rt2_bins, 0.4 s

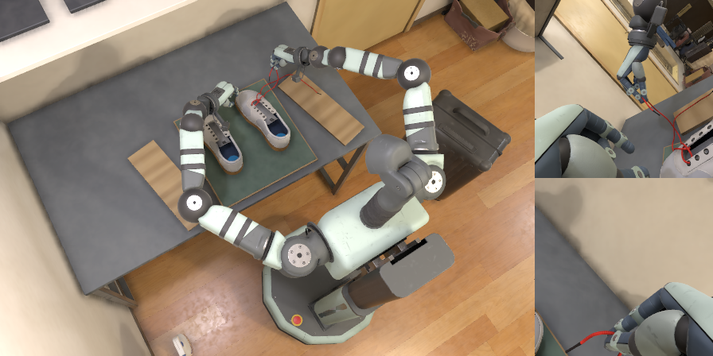R 673 -101 934, 17 28 -94, 94 24 24, 0, tips 11 36 105, 14 43 105, 5 37 56, -9 35 50. L 617 87 963, 5 -41 -91, -50 78 -38, 9, tips 13 -24 105, 13 -55 106, 5 -37 62, -8 -34 55. Base. Camera -35 455 2260, 26 -23 -94, -52 -85 6

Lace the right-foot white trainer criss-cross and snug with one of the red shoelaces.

0 99 154 110 102 129 134 255 128 128 128 128 128 128 128 128 128 128 128 128 130 119 99 153 115 101 227 128 128 128 128 128 128 128 128 128 128 128 128 128 128 128
